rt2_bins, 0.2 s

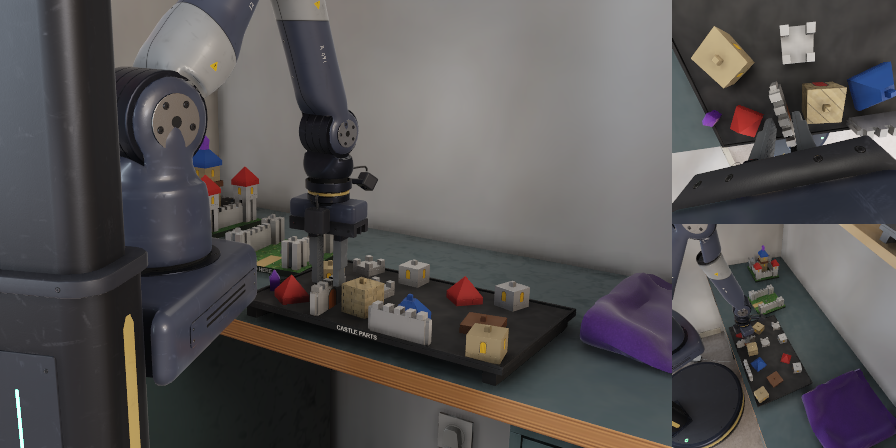R 334 -155 812, 1 0 -100, -26 -96 0, 26. Base. Camera -829 -439 1202, 94 22 -25, 23 -97 1

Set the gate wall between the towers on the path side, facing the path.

0 128 128 120 128 128 128 195 128 128 128
